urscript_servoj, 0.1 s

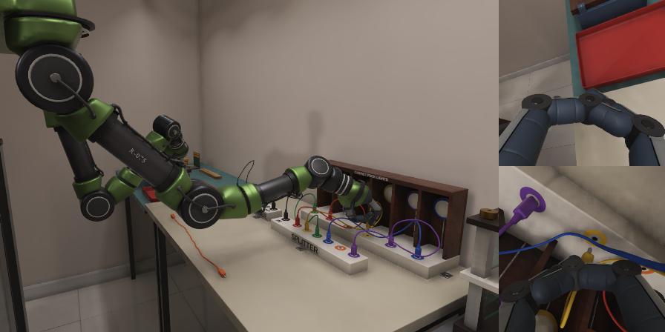R joints 3 38 65 140 48 73, 847 -308 67, 57 0 -82, -49 80 -35, 0, tips 0 -8 144, 12 -22 97, -12 12 143. L joints -1 6 135 148 102 -57, 447 388 176, -9 82 -57, 90 -17 -39, 0, tips 0 11 146, 12 21 97, -12 -25 147. Torso joints 552. Base. Camera 82 -947 419, 48 86 -19, 87 -49 0
servoj([0.0509, 0.6577, 1.1403, 2.4443, 0.8315, 1.2739]) # right
rq_move(255) # right
set_thumb([0.000, -0.008, 0.144]) # right
set_index([0.012, -0.022, 0.097]) # right
set_middle([-0.012, 0.012, 0.143]) # right
servoj([-0.0096, 0.1006, 2.3582, 2.5815, 1.7868, -0.9989]) # left
rq_move(255) # left
set_thumb([0.000, 0.011, 0.146]) # left
set_index([0.012, 0.021, 0.097]) # left
set_middle([-0.012, -0.025, 0.147]) # left
set_torso([0.552])
set_base([0.000, 0.000, 0.0000])

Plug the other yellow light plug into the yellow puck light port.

servoj([0.0537, 0.6498, 1.1282, 2.4396, 0.8087, 1.3004]) # right
rq_move(254) # right
set_thumb([0.000, 0.007, 0.137]) # right
set_middle([-0.012, -0.011, 0.130]) # right
set_index([0.012, 0.022, 0.098]) # left
set_middle([-0.012, -0.025, 0.146]) # left
set_base([0.000, 0.000, 0.0002])
